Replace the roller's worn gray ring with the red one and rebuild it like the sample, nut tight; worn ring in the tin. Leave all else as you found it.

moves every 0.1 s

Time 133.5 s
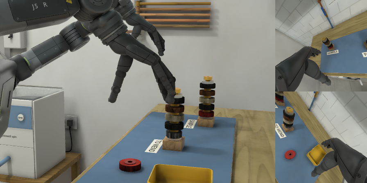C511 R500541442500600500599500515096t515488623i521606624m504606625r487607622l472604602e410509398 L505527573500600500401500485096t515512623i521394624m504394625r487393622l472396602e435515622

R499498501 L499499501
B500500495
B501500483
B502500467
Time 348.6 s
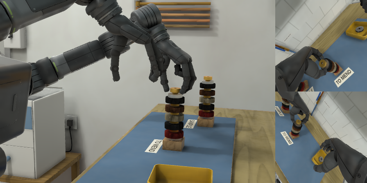C511 R497531457500600500599500513067t515505624i521587625m504588625r488588622l473590609e418510404 L525547507500600500408500539035t515478624i524428625m507428626r490460562l478460556e476518589

L499499499500442500500r500500502l500500502
L499499499500441500500r500500502
L499499499500441500500r500500502l500500502e495483443
L499499500500441501500r500500502e490483438
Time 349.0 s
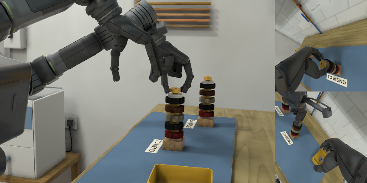C511 R497531457500600500599500513067t515505624i521587625m504588625r488588622l473590609e418510404 L526547506500600500411500454035t515478624i524428625m507428625r490460564l478460558e475509569

L498499500501440501500e485488433
L498499500501451500500l501500501e488498442
L498497499500474499500
hold
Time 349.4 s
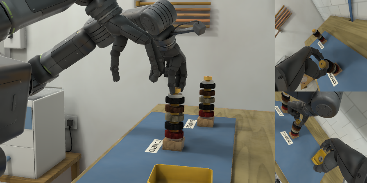C511 R497531456500600500599500513067t515505624i521587625m504588625r488588622l473590609e418510404 L525547506500600500460500408035t515478624i524428625m507428625r490460566l479460559e470506547

L499499503500499500500l500501500
hold
hold
L499499500500501500500t500496500i500504500m500504500
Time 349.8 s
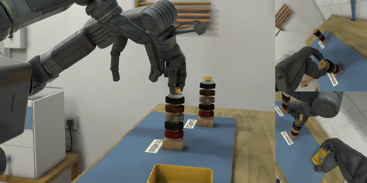C511 R497531457500600500599500514067t515505624i521587625m504588625r488588622l473590609e418510404 L525547506500600500461500408035t515478624i524428625m507428625r490460566l479461559e470506547

L499499501500502500500t500495500i500509500m500509500
L499499501500503500500t500495500i500504500m500504500
L499499501500503500500t500496500i500505500m500504500
L499499501499503500500t500496499i500502499
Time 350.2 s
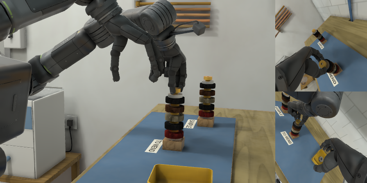C511 R497531457500600500599500513067t515505624i521587625m504588625r488588622l473590609e418510404 L525547506500600501457501410025t515474625i524434625m507434625r490460566l479461559e470506548

L499499501499506500500t501486496i499508498m499507497r500500498l500499498
L499499502500518500500t502476492i498512496m499511495r500500497l501500497
L499499502500531500500t502473491i498513496m499512495l501499497e500490531
L499499502500545500500t502474491i498514496m500513496r500500497l501499498
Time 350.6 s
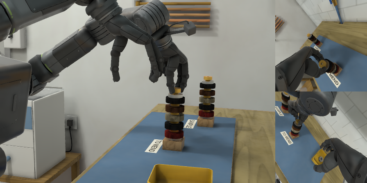C511 R497531457500600500599500513067t515505624i521587625m504588625r488588622l473590609e418510404 L526547506500600500435500424021t516472624i523435625m506436624r490460563l479461557e470503556

L499499502500554500500r500500497l500500498
L499499502499557501500t501477492i498513496m500511496l500500498e503506556
L499499501499558501500t500480493i499512496m500509496r500500497l500500498
L498499501499557500500t500477492i499513496m499510496l500499498e505521548
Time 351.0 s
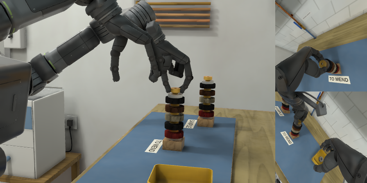C511 R497531457500600500599500513067t515505624i521587625m504588625r488588622l473590609e418511404 L525547506499600500400499498021t516472624i523435625m506436625r491460560l479460554e471505580

L499499501499557500500t501474490i498514495m499511495r500499497l500499498
L499499501500554500500l500499498
L499499501500552500500
L499498500499551500500r499499499l500499499e517538500
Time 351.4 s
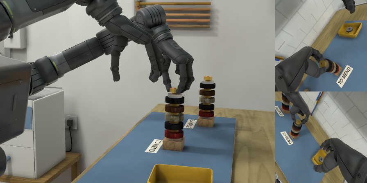C511 R497531457500600500599500513067t515505624i521587625m504588625r488588622l473590609e418510404 L525547507500600501431499572020t516471624i523435625m505437625r491459557l478459552e475518592

L500498501499553500500e520542486
L500499502500553500500t500481494i499511497m501508497r499499499
L499499501500555500500t499483495m501507497r500499499
L498499500500548500500t500479493i499513496m500510496r500498499
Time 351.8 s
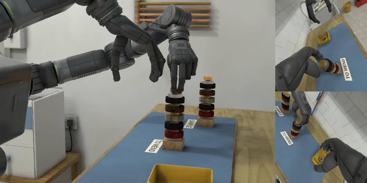C511 R497531457500600500599500513067t515505624i521587625m504588625r488588622l473590609e418511404 L526547507500600500503500600021t516472624i524435625m506436625r490458556l478458551e482530582

L498499499500527500500t500476491i498514495m499511495
Lt500481494i498511497m500509497
Lt500483495i498510497m500508497
hold
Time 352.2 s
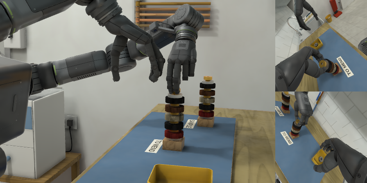C511 R497531457500600500599500514067t515505624i521587625m504588625r488588622l473590609e418510404 L525547507499600500527500596021t515472624i524435625m506436625r490457556l478458551e483531575

L499499501t500485495i499509497m500507497
L499499501500497499500t500494498i500504499m500503499
L499499501500492499500t500501500i500499500m500499500
L499499501500482500500i500498500
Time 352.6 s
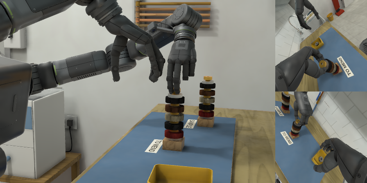C511 R497531457500600500599500513067t515505624i521587625m504588625r488588622l473590609e418511404 L526547507500600500521500598023t515473624i524435625m506435625r490457556l478458551e483531577

L499499501500471500500t500501500i500498500m500498500e494497528
L499499501500461500500t501501500i500498500m500498500
L498498501500452500500t501504500i500496500m500496500
L498498500500450500500i500496500m500495500r500500503l500500503
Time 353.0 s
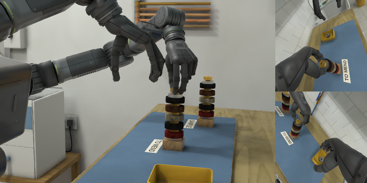C511 R497531457500600500599500514067t515505624i521587625m504588625r488588622l473590609e418511404 L526547507500600501466499594028t515475624i524432625m506432625r490457556l478458551e480528590

L498499499500449500500r500501504l501502505
L498499499499448500500m500498500r500503507l501503504e492477498
L499499499499446500500r500501504l500502504
L499498499500445500500l500501504e496473471
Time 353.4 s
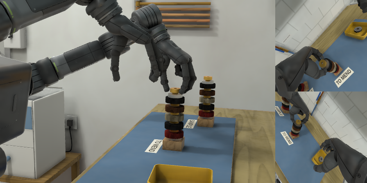C511 R497531457500600500599500513067t515505624i521587625m504588625r488588622l473590609e418511404 L525547507500600500409500542034t515478624i524429625m506428625r490459562l479461556e476519589

L499499499500443500500r500500502l500500503
L499498499500441500500r500500502e497479452
L499500499500441501500e496482443
L499499499501441501500r500500502e492485438
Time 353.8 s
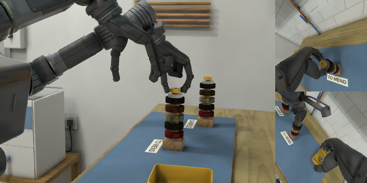C511 R497531457500600500599500513067t515505624i521587625m504588625r488588622l473590609e418510404 L526547507500600499409499459034t515478624i524429625m506428625r490459564l478461559e475509570

L499499500501440501500r500501501e489491434
L498498500501446500500r500501501e487497438
L498498499500469500500r500501501
L498498500500491500500
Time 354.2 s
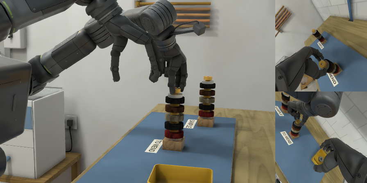C511 R497531457500600500599500513067t515505624i521587625m504588625r488588622l473590609e418510404 L526547506500600500459500409034t515478624i524429625m506428625r490460566l478461559e470507548

L498500503500499500500
hold
hold
L499499500500501500500t500497500i500503500m500504500
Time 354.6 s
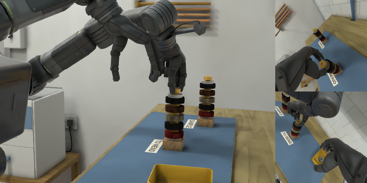C511 R497531457500600500599500514067t515505624i521587625m504588625r488588622l473590609e418510404 L525547507500600500460500408034t515478624i524429625m506428625r490460566l478461559e470507548

L499499500500502500500t500496500i500505500m500505500
L499499501500502500500t500496500m500505500
L499499502500503500500t500496500i500505500m500505500
L499499502499504500500i500505500m500505500
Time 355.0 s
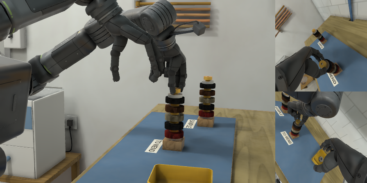C511 R497531457500600500599500513067t515505624i521587625m504588625r488588622l473590609e418510404 L525547506500600500457500410025t515474624i524434625m506433626r490460566l478461559e470506548

L499499501499505500500t500501500i499501500m500501500
L499499501500510500500t500490498i499504499m500504498r500500499l501500499e498494507
L499499501500518500500t501479494i498509497m499508496r500500497l501500497
L499499501500534500500t502472490i498513496m499512495
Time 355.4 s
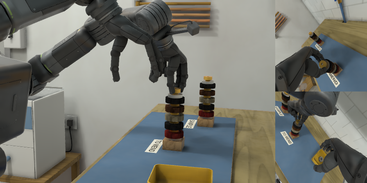C511 R497531457500600500599500513067t515505624i521587625m504588625r488588622l473590609e418510404 L525547506500600500443500418022t516472624i524435625m506436625r490460565l479461558e470504553

L499499502500550500500i498513495r500500497l501500497
L499499503499557500500t501474491i498515495m500513495r500500497l501499498e502499558
L499499502499558500500r500500497l501499498
L498499501499558500500r500500497l500500498
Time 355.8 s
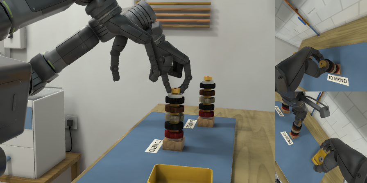C511 R497531457500600500599500514067t515505624i521587625m504588625r488588622l473590609e418510404 L525547506500600500401500485020t516471624i524435625m505436625r490460561l479460555e471504577

L499499501500558500500e505523545
L499499501500556500500r500499497l500500498
L499499501499552500500
L500498501499550500500
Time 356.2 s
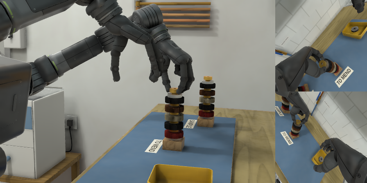C511 R497531457500600500599500513067t515505624i521587625m504588625r488588622l473590609e418510404 L525547507500600501423500563020t516471624i524435625m505436625r490459558l479460552e474515592

Re500500500 L500498501500550500500r499499498l500499499e520544494
L500498501500553500500e524550478
L500499501500554501500
L499499500499547500500t500474490r500498499l500499499
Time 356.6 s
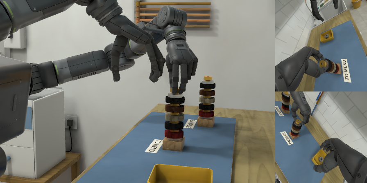C511 R497531457500600500599500513067t515505624i521587625m504588625r488588622l473590609e418510404 L526547507499600501490499600020t516471624i524435625m505436625r490459556l478459551e482532584

L498499500499525500500
L498498500500508500500
L498498501
hold
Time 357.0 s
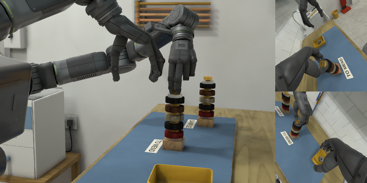C511 R497531457500600500599500514067t515505624i521587625m504588625r488588622l473590609e418510404 L525547507499600500513500599020t515471624i524436625m505436625r490457556l478458551e483532579

L499499501500498499500t500484495i499509497m500508497
L499499500500495499500t500497500i500502500m500502500
L499499501500491500500t500501500i500499500m500499500
L499499501500486500500t500501500i499498500m500499500
